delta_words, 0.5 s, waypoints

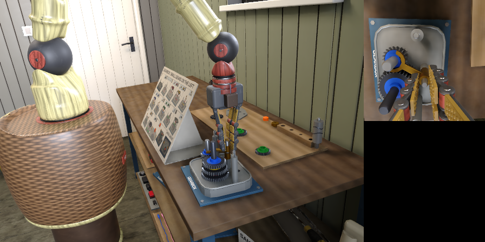R 97 378 763, 0 100 0, 95 0 31, 15. Base. Camera 494, -4 36 93, 100 10 0

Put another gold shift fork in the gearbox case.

R left 1 down 6 tipaway 0 close 8 B500500500
